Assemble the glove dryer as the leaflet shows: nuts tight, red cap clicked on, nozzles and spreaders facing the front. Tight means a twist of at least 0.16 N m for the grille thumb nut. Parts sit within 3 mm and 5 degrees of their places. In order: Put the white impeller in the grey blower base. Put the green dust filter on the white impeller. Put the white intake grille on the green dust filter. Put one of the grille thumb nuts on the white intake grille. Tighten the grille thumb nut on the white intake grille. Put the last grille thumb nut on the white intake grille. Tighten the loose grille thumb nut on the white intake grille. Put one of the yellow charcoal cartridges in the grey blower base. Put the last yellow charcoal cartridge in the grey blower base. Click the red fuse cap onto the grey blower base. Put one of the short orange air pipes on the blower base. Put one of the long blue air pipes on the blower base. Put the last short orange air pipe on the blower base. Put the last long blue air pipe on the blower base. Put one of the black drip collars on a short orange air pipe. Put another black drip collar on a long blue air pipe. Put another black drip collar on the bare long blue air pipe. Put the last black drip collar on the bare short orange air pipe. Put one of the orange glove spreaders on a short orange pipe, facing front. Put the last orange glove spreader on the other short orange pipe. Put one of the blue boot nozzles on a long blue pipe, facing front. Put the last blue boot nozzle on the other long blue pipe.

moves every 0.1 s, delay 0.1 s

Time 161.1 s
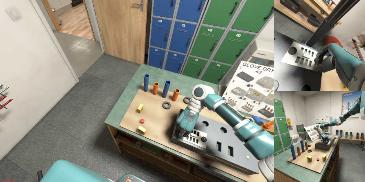C552 R560657308500600500445500417021t515529625i523566625m506565626r490540566l478539560e600595257

Rt501510497i500496499m500495498r500500499l501500499
Rt502521493i499490497m500490495r500500497l501500497
R499500500500503500500t503530488i498485495m499485493
R498500499500512500500t503527489r500500497
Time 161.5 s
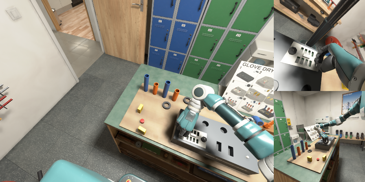C552 R560657308500600500445500417017t515531624i524565625m506563625r490540565l479539558e600595257

R498500499500523500500t502520493i498490497m499489495r500500497l501500498
R498499498500535500500l501501498
R498499498500544500500r500500497l500501498e516503466
R498500498500551500500t503522492i498489497m500489496r500500497l500500498
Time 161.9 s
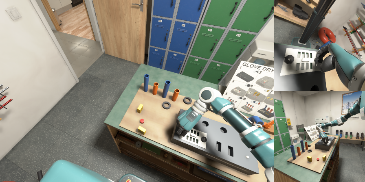C552 R560657308500600499423500436016t515532624i524564625m505562625r490540561l479540555e602597251

R498499498500551500500t503525491i497488496m500488495l500500498
R498499498501544500500t504528488i497486495m500486494r500501498l500501498
R497499499501535500500t504529488r500501498l500501498
R497499499500531500500
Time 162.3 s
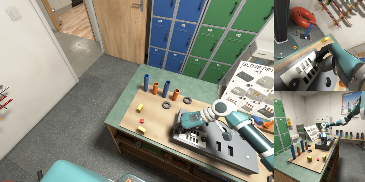C552 R560657308500600500400500504016t514532624i524564625m506562625r490540558l479541553e608597235

R498499499500531500500r500501499l500501499
R498500499500531500500
R498500499501531499500
R498499499500530499500r499502499
